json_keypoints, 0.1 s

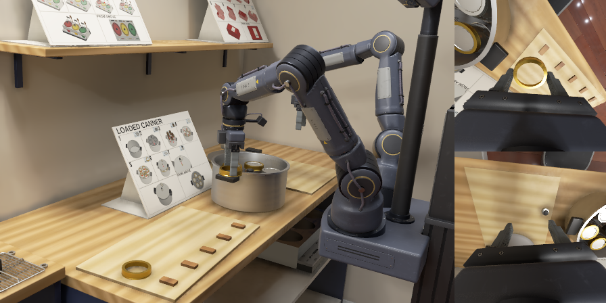R 431 -338 232, 0 0 -100, -17 99 0, 76. L 440 204 179, 0 0 -100, -65 76 0, 70. Base. Camera -241 1505 613, 46 -85 -25, -87 -49 7
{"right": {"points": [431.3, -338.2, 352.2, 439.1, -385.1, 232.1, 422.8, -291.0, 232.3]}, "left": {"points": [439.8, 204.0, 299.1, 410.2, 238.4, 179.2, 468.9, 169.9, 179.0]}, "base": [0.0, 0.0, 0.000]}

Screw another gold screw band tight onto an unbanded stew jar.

{"right": {"points": [431.2, -338.7, 352.1, 439.0, -385.5, 231.9, 422.7, -291.3, 232.2]}, "left": {"points": [435.4, 147.7, 303.5, 403.7, 170.9, 183.7, 466.3, 124.7, 183.4]}, "base": [0.0, -0.1, 0.000]}
